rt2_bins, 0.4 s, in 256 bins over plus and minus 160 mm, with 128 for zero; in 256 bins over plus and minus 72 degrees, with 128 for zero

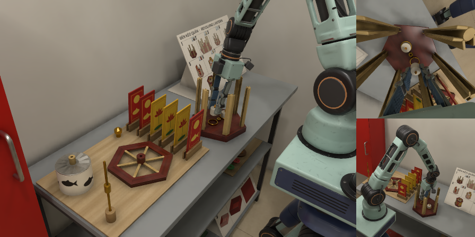R 427 -120 919, 7 20 -98, -92 38 1, 28. Base. Camera -48 745 1501, 50 -67 -55, -79 -61 4

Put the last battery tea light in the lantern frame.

0 128 128 110 128 128 128 217 128 128 128
